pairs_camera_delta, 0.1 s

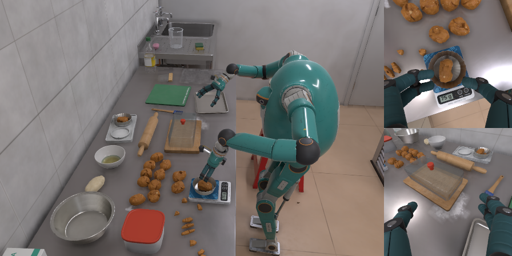R 81 -166 1887, -66 75 0, -53 -47 71, 120, tips 0 -69 146, 12 68 147, -12 68 147. L 67 200 1410, -29 69 66, 45 -51 74, 46, tips 0 32 129, 12 -31 131, -12 -31 131. Base. Camera 1078, -1 -83 -56

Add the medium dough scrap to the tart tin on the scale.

R: position x=+0 y=+0 z=+0 grip=-1 thumb thumb_x=+0 thumb_y=+0 thumb_z=+0 index index_x=+0 index_y=+0 index_z=+0 middle middle_x=+0 middle_y=-1 middle_z=+0 | L: position x=-1 y=+2 z=-3 rotation rx=+0.0 ry=-0.8 rz=-0.6 grip=-1 thumb thumb_x=+0 thumb_y=-2 thumb_z=+0 index index_x=+0 index_y=+2 index_z=+0 middle middle_x=+0 middle_y=+2 middle_z=+0 | base forward=+0 left=+0 turn_left=+0.0
